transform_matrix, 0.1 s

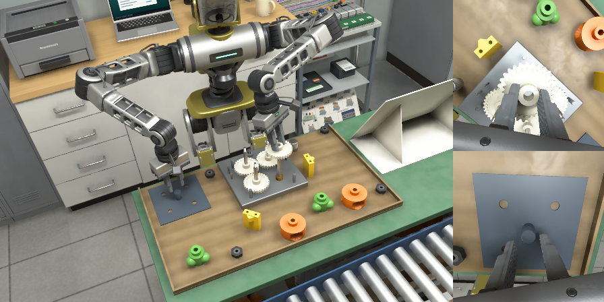R 446 -277 73, 0 0 -100, 36 -93 0, 31. L 493 48 178, 20 14 -97, 59 -81 0, 25. Base. Camera 1457 -288 1065, -74 14 -66, 26 96 -9
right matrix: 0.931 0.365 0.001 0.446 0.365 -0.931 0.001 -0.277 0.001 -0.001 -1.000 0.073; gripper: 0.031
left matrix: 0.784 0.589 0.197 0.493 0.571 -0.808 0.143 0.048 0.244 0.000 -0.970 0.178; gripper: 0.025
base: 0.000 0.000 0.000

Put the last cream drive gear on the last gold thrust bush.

right matrix: 0.931 0.364 0.001 0.446 0.364 -0.931 0.001 -0.277 0.002 -0.001 -1.000 0.069
left matrix: 0.784 0.589 0.197 0.493 0.571 -0.808 0.143 0.048 0.244 0.000 -0.970 0.173; gripper: 0.014
